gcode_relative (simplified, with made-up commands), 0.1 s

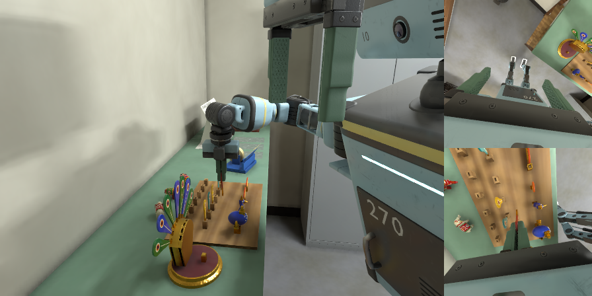R 331 -505 160, -2 -5 -100, -93 36 0, 3. L 365 94 486, 0 0 -100, 0 -100 0, 110. Base. Camera 503 379 525, -18 -94 -28, -98 20 -1

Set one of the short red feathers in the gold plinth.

T1 G91 G1 X5.4 Y23.1 Z0.0 A-2.3 B0.8 C0.0 S0.0
